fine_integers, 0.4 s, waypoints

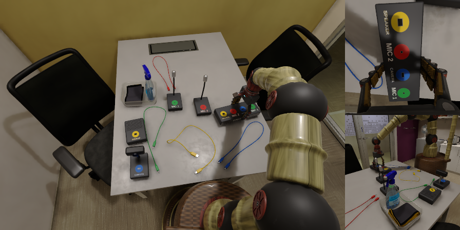R 603 -173 40, -1 0 -100, 94 33 -1, 96. Base. Head 3 58. Camera 50 192 859, 52 3 -85, 5 -100 0
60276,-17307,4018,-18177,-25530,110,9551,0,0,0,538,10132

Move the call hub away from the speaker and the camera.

60297,-17295,3458,-18171,-25502,37,8567,15,-6,-1,513,10132
